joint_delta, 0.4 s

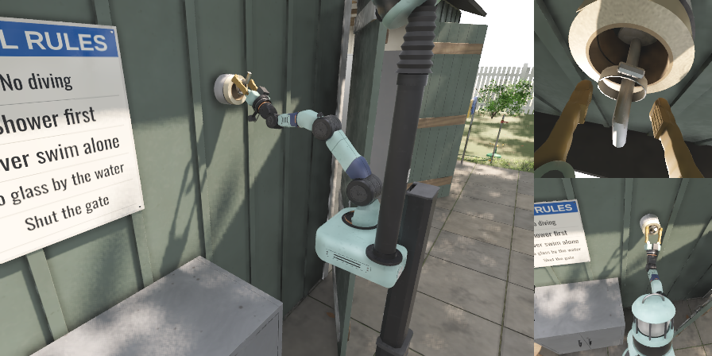R joints 2 33 67 13 -44 2, 591 -50 1620, 82 -18 54, 5 97 24, 70. Torso joints 976. Camera -244 852 1700, 58 -73 -36, -78 -62 0

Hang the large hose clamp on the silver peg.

R491437649498416510500
